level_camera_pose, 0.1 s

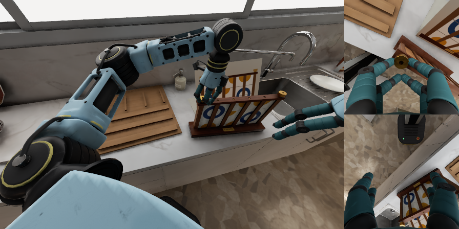R 305 226 117, 0 100 0, -85 0 52, 112, tips 19 -66 131, 19 66 131, -19 66 131, -19 -66 131. L 138 314 353, 0 100 0, 77 0 64, 23, tips 18 19 131, 19 -20 131, -19 -7 127, -19 6 126. Base. Head 32 49. Camera 1480, 0 75 66, 100 0 0
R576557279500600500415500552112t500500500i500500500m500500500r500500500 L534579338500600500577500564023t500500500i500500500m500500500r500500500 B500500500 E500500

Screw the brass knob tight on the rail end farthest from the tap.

L533579337500600500595500533008t500487495i500520492m500506498r500494498
